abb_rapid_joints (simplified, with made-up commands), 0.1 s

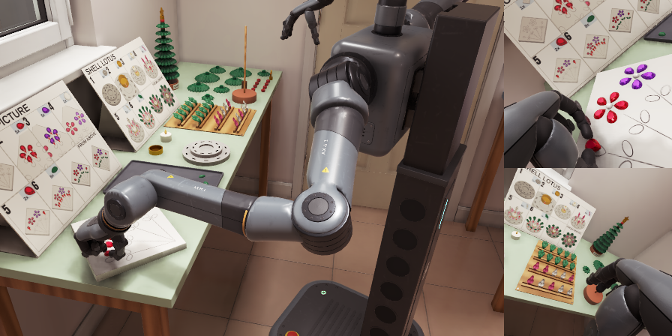R joints 69 131 -55 130 -71 56 -155, 419 -299 1096, 0 1 -100, 100 0 0, 96, tips 17 -13 122, 29 106 123, 6 107 125, -18 107 121. L joints -33 57 22 109 60 -49 11, 405 571 795, 2 -8 -100, -97 -22 0, 5, tips 17 -30 107, 25 -59 109, 6 -44 66, -13 -41 59. Torso joints 602. Camera -252 1021 1455, 46 -73 -50, -83 -55 3
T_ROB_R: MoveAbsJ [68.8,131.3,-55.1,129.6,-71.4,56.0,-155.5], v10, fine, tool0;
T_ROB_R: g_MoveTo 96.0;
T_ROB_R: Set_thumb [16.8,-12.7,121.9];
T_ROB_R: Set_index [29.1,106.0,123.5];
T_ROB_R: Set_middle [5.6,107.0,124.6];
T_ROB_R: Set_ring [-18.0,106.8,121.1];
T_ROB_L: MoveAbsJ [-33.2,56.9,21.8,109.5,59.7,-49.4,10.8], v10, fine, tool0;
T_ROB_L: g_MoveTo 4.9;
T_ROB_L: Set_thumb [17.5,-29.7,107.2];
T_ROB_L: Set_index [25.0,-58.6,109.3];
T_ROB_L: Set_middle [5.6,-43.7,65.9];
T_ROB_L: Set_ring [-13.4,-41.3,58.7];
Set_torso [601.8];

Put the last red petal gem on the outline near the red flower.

T_ROB_R: MoveAbsJ [68.7,131.2,-55.1,129.6,-71.4,56.0,-155.5], v10, fine, tool0;
T_ROB_L: MoveAbsJ [-32.9,56.9,21.4,108.9,60.1,-49.1,9.9], v30, fine, tool0;
T_ROB_L: g_MoveTo 0.0;
T_ROB_L: Set_thumb [18.1,-32.2,106.8];
T_ROB_L: Set_index [25.0,-54.9,107.5];
T_ROB_L: Set_middle [5.6,-43.7,65.8];
T_ROB_L: Set_ring [-13.2,-41.4,58.6];
